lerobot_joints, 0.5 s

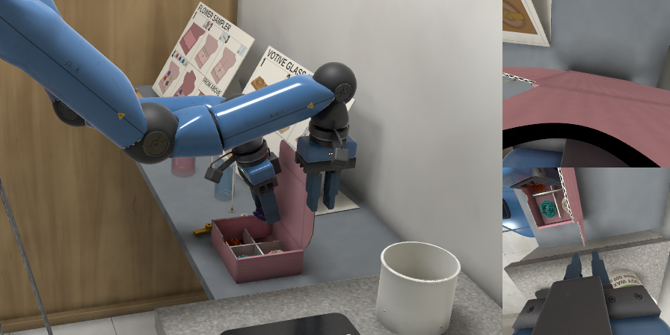R joints -8 38 70 3 -107 -89, 639 -125 186, 0 5 -100, 99 14 0, 22. L joints -23 19 80 -9 -84 31, 584 41 85, 31 4 -95, 14 -99 0, 46. Torso joints 800. Base. Camera 220 -1407 848, 20 89 -41, 98 -20 5
{"right_j1.pos": -8.1, "right_j2.pos": 37.7, "right_j3.pos": 69.6, "right_j4.pos": 3.1, "right_j5.pos": -107.1, "right_j6.pos": -89.0, "right_grip.pos": 23, "left_j1.pos": -22.9, "left_j2.pos": 19.1, "left_j3.pos": 80.0, "left_j4.pos": -9.2, "left_j5.pos": -83.6, "left_j6.pos": 30.8, "left_grip.pos": 49, "t1.pos": 800.2, "forward.pos": 0.0, "left.pos": 0.0, "turn_left.pos": 0.0}

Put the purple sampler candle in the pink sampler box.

{"right_j1.pos": -8.0, "right_j2.pos": 37.7, "right_j3.pos": 69.6, "right_j4.pos": 3.1, "right_j5.pos": -107.1, "right_j6.pos": -89.0, "right_grip.pos": 23, "left_j1.pos": -22.1, "left_j2.pos": 19.6, "left_j3.pos": 75.4, "left_j4.pos": -8.9, "left_j5.pos": -79.4, "left_j6.pos": 30.7, "left_grip.pos": 45, "t1.pos": 800.3, "forward.pos": 0.0, "left.pos": -0.1, "turn_left.pos": 0.0}
